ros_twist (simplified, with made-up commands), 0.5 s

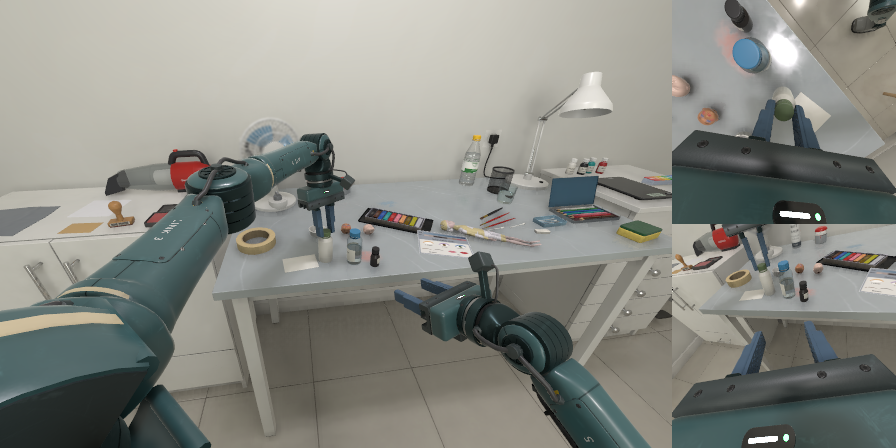R 512 172 91, 39 85 -35, 91 -42 0, 56. L 588 446 94, -4 -15 -99, -97 24 0, 25. Camera 102 54 457, 70 52 -48, 59 -80 0

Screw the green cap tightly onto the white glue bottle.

right_twist: {linear: {x: -0.008, y: -0.037, z: 0.014}, angular: {x: 0.00, y: 0.00, z: 0.00}}
right_gripper: {position: 0.056}
left_twist: {linear: {x: 0.000, y: 0.000, z: -0.001}, angular: {x: 0.00, y: 0.00, z: 0.00}}
left_gripper: {position: 0.015}
